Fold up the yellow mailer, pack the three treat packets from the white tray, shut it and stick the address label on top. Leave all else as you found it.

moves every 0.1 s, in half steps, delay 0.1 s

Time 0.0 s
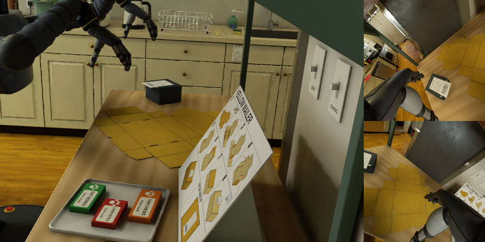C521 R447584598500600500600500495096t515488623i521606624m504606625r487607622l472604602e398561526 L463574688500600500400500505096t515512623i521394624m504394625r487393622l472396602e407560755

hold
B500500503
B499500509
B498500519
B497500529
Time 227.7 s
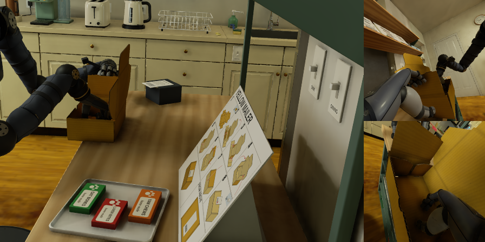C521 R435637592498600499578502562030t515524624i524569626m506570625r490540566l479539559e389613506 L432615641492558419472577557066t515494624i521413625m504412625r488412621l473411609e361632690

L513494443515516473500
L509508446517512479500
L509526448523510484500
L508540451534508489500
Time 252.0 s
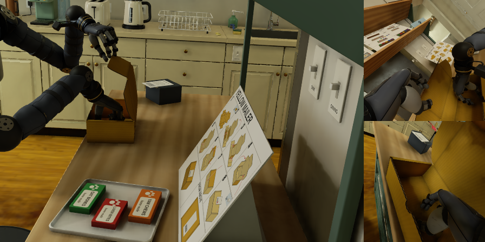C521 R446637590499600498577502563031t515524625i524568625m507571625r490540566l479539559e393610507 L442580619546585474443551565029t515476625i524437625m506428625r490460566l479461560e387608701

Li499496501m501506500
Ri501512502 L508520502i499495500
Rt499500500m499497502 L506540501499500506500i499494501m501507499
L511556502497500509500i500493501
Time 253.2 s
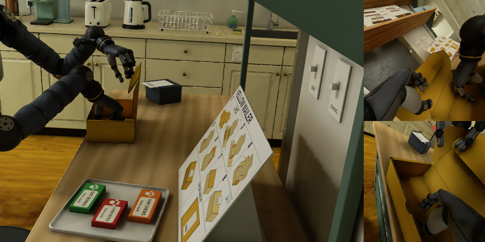C521 R446637591499600498577502563031t515524625i524570626m506570626r490540566l479539559e393610507 L458599620537587467436550558028t515476625i524430626m506436624r490460566l479461560e381616699

Rm501497500 L479490497500498500500m500495502
L444472499500500500500m500495502
L437462503500504500500m500495501
L448452516497508499500m500496501
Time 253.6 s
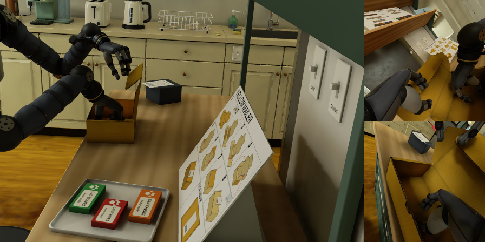C521 R446637591499600499577502563030t515524625i524570625m506569625r490540566l479539559e393610507 L451595620537587467436550558030t515476625i524431626m506432626r490460566l479461560e380615700

Rt501500500 L464438536497512499500m500497500
Rm500498501 L478444558497520499500e482464548
Rt501500499 L494474577493530500500m500501500e459478549
Ri500510502 L507508589491536501500m500502500e446494541
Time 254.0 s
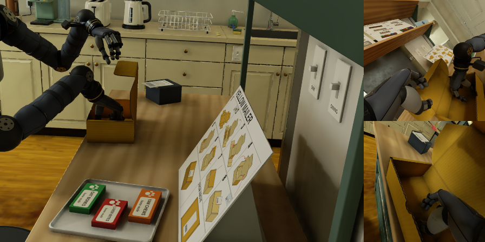C521 R446637591498600499577502563030t515524625i524570625m507569625r490540566l479539559e393610507 L443584629534585461444552564032t515476625i524431626m506428626r490460566l479461560e377609708

L515538594489540502500e451510521
L530558588487544502500e478524493
Rt500500501m500499501 L556568576483544499500
L575566558483544499500
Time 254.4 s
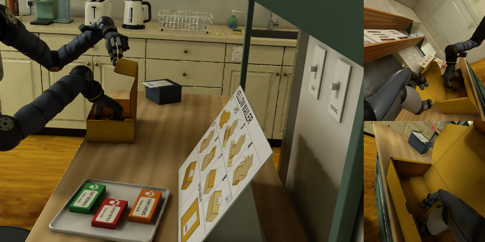C521 R446637591499600499577502563030t515524624i523570625m506568625r490540566l479539559e393610507 L448594650518580442468560573031t515476625i524431626m506430626r490460566l479461560e370612710

Ri501510502m500500501 L582558536484538498500
L584550518486532500500
L585540501487522499500
Rm500501501 L580530487492514498500
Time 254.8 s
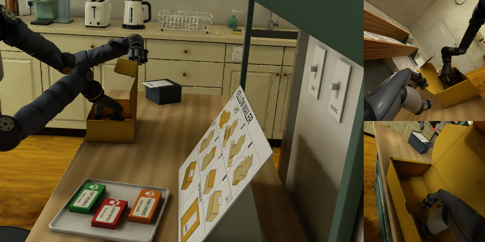C521 R446637591498600499577502563030t515524625i523570625m506568625r490540566l479539559e393610507 L462603655504573431486568571031t515476625i524431626m506431626r490460566l479461560e385610701

Ri501510502 L552518487497506499500
L521508496
Rm500502501
hold
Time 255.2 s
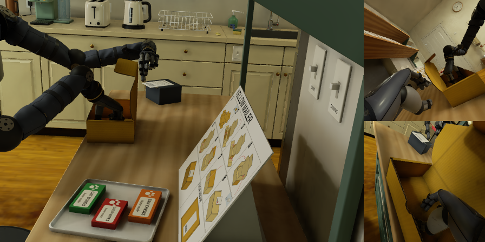C521 R446637591498600499577502563030t515524625i523570626m506568625r490540566l479539559e393610507 L470605653501570429490571570031t515476625i524431626m506431626r490460566l479461560e396604693

hold
Rm500502501
Ri502509502
L507506500
hold
Rm500503501
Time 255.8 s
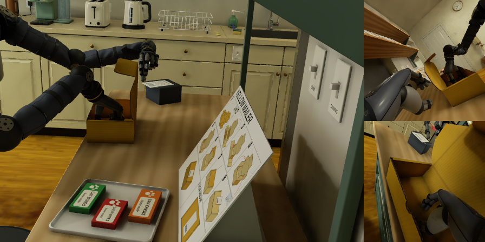C521 R446637591498600499577502563030t515524625i524570626m506569626r490540566l479539559e393610507 L471606653502571429489570570031t515476625i524431626m506431626r490460566l479461560e396604693

Rm500503500
hold
L510506479
L518506440
Ri501509501 L510506433
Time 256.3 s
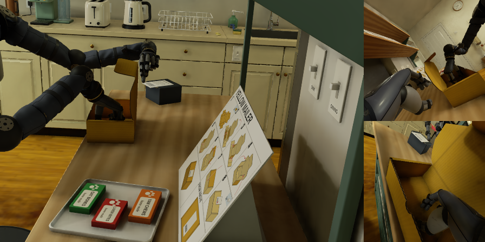C521 R446637591498600499578502563031t515524625i524570626m506571625r490540566l479539559e393610507 L472606650502571429489570570031t515476625i524431626m506431626r490460566l479461560e396604693

L490504461
Rm500500501 L465504487503496501500
Rm500499501 L441502491506490501500
Ri501508502 L437500477508480502500e419548545
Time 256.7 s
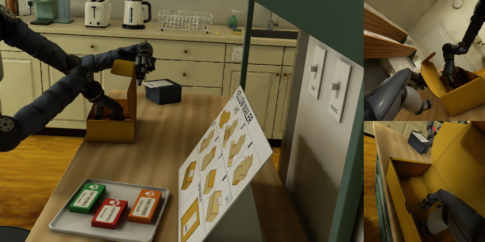C521 R446637591498600499577502563031t515524625i524569625m506571625r490540566l479539559e393610507 L464606641504573431487568572030t515476625i524431626m506431626r490460566l479461560e389612693

L444500456509470503500
Rt500500499m500499501 L457504440508460504500
L474510428504450502500
L494512427501446502500i501492501
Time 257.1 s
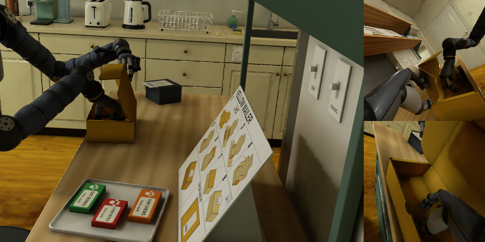C521 R446637591498600499577502563030t515524624i524568625m506569625r490540566l479539559e393610507 L455607631522577440464564568027t515476625i523437624m506432625r490460566l479461560e372621700

L509514431500448500500i501491502
Ri502512502 L520518429500456500500i501489501m501495501
Ri503514502m501503501 L533516437501468502500i502490501m501493501e512526453
R492534498i504515502m501504501 L535510459503482501500m502493502e522512464
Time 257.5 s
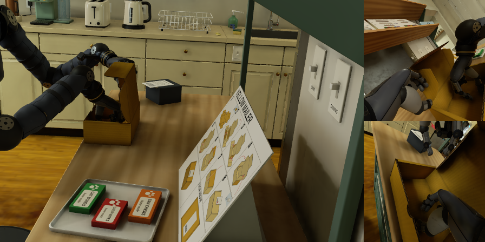C521 R447637590498600498578502563028t515524624i522566625m506568625r490540566l479539559e393610507 L459608619541576450443565551031t515476625i524428625m506433625r490460566l479461560e369626694

R494534502i504515502 L502496513503510501500i501500500e505480526
R495528503494498506500m500503501 L466488549501538502500i499504500e491458566
R499498503494492506500i504514503m500503502 L472490567501552502500i499505500e501460552
R504462499496488505500i504514503 L496498570500556500500i499503500m500501500e525470519
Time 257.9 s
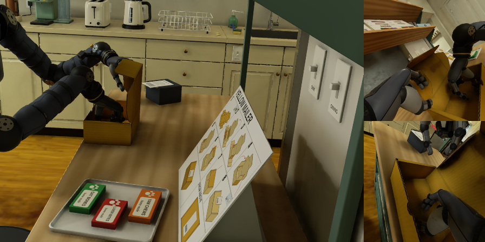C521 R446637590498600498577503564031t515524624i524569625m507569625r490540566l479539559e393610507 L455607624533577445451564560033t515476625i524429625m507428626r490460566l479461560e369622700

R501428490504486495500i502506501m500500501 L521500570494558499500m499502499e552472494
R484410480511486488500i498492499m499498500 L524498568493550497500
R473420467516488484500i497489498m499498499 L480492557506516498500
R472432458519490482500 L431492541520478501500
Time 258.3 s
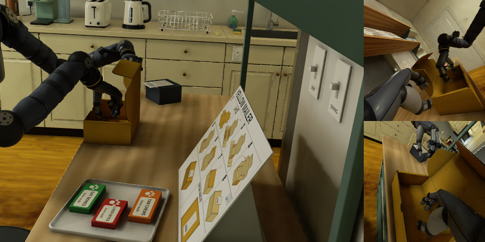C521 R445622587503600502570496571035t515524624i526576627m506570626r490540566l479539559e394605503 L457607639512575435476566572031t515476625i524431625m506430625r490460566l479461560e377616701

R478442442524484482500i499495499 L410492524528458505500
R493450421530476480500 L413494503531452506500
R510464400533472478500 L431500465530456509500
R518476390535470477500 L447506420527462515500e521486503
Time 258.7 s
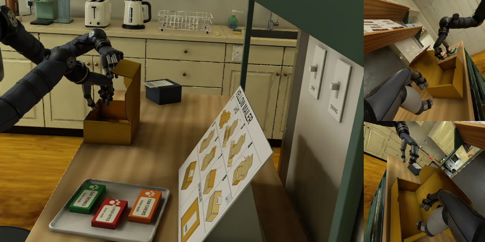C521 R443608571517595527554468578031t515524624i524569625m506570625r490540566l479539559e377601481 L438606641526589462448546572031t515476625i524431625m506430625r490460566l479461560e357607720

R532488387534470479500 L470508402522466519500e579522452
R552498388533470488500 L496508404521472520500e616530418
R569502406530470494500 L520508412522478522500e628520400
R583504433528470496500 L539510418522482522500
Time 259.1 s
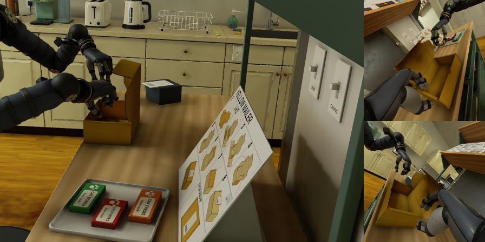C521 R453606549518583553532444577031t515524624i524569625m506570625r490540566l479539559e369602477 L435608621518597483428524565031t515476625i524431625m506430625r490460566l479461560e379612704

R590504459527474497500 L539510433517488518500
R593504488523480499500 L522506464508494509500
R588500509517486501500
R552498513508492502500
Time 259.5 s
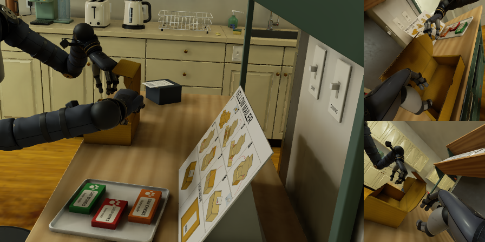C521 R472606544510571569519430569031t515524624i524569625m506570625r490540566l479539559e389602494 L441610612510599492423513562031t515476625i524431625m506430625r490460566l479461560e391611692

R516498509
R501502502
hold
R500502500500500500500
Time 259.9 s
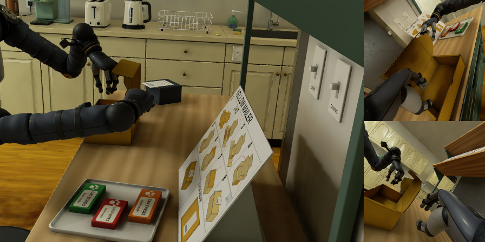C521 R474605545509571570519430569031t515524624i524569625m506570625r490540566l479539559e392601496 L440609612510599492423513562031t515476625i524431625m506430625r490460566l479461560e391611692

hold
R499500503 L499500503
L494496502
hold
